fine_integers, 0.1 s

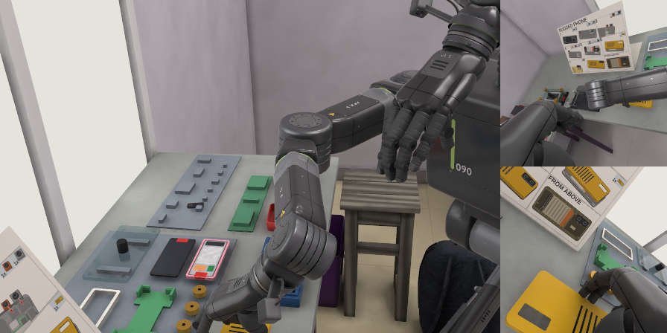R 641 -16 49, 0 -1 -100, 64 -77 1, 69, tips 15 4 125, 24 88 125, 7 88 125, -10 41 57, -21 40 52. L 398 98 343, 0 0 -100, -100 0 0, 96, tips 15 12 123, 21 -106 124, 4 -106 125, -13 -107 122, -28 -104 102. Base. Camera 915 527 660, -46 -77 -45, -84 54 -7
64096,-1565,4942,29461,10697,27,6942,1452,370,12461,2406,8787,12549,668,8835,12519,-979,4107,5726,-2146,4028,5217,39752,9761,34254,22205,-22200,-15,9600,1505,1198,12309,2108,-10566,12424,399,-10620,12530,-1253,-10689,12155,-2813,-10438,10222,0,0,0

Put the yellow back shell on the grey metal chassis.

63713,-1839,6070,29189,11397,7,5459,1499,1753,12503,2280,7974,12550,641,8224,12519,-986,4129,5676,-2110,4038,5209,39729,9756,34260,22215,-22209,-34,9600,1505,1198,12309,2108,-10566,12424,399,-10620,12530,-1253,-10689,12155,-2813,-10438,10221,0,-2,-2
